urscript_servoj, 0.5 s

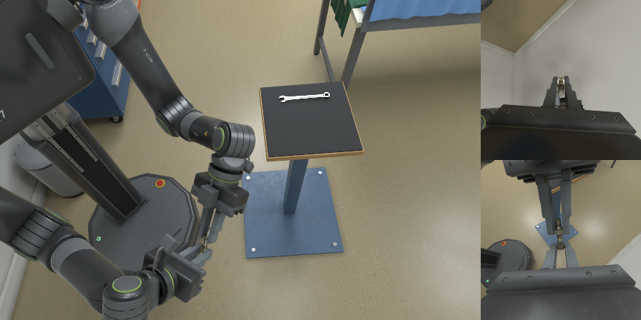R joints 34 -9 80 40 -102 100, 548 31 157, -6 70 -72, 97 20 11, 16. L joints 23 2 102 -135 98 113, 538 65 184, 21 -69 -69, 97 8 22, 16. Torso joints 819. Camera 751 -19 824, -38 35 -86, 74 67 -5
servoj([0.5904, -0.1493, 1.3912, 0.6998, -1.7834, 1.7509]) # right
rq_move(219) # right
servoj([0.4065, 0.0300, 1.7815, -2.3542, 1.7190, 1.9688]) # left
rq_move(218) # left
set_torso([0.819])

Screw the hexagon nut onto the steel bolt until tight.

servoj([0.5905, -0.1483, 1.3919, 0.7028, -1.7843, 1.7508]) # right
rq_move(254) # right
servoj([0.4040, 0.0280, 1.7836, -2.3603, 1.7174, 0.8201]) # left
rq_move(255) # left
